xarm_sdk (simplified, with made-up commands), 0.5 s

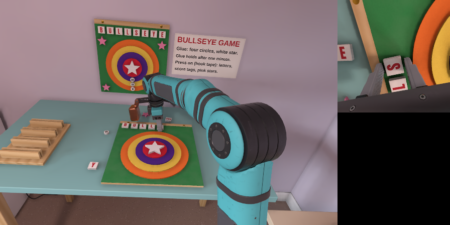R 647 394 27, 4 -17 -98, -96 -27 0, 41. Camera -145 188 600, 84 18 -52, 25 -96 8
arm.set_servo_cartesian([646.7, 393.7, 26.6, 179.8, -10.0, -74.1])
arm.set_gripper_position(314)

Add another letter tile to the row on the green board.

arm.set_servo_cartesian([653.0, 392.4, 49.3, 181.0, -9.4, -80.6])
arm.set_gripper_position(316)
